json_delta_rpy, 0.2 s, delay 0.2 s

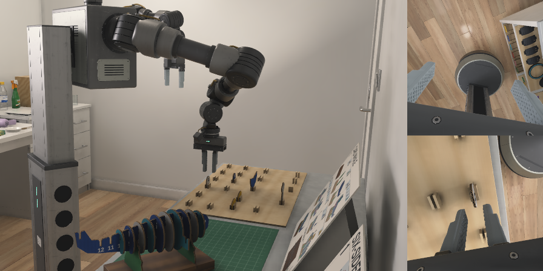R 348 -322 72, 0 0 -100, -59 81 0, 24. L 500 168 333, 0 0 -100, 0 -100 0, 110. Base. Camera -604 -1583 515, 58 79 -20, 81 -59 3

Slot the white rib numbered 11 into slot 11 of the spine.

{"right": {"position": {"x": -0.6, "y": 0.3, "z": -12.8}}}
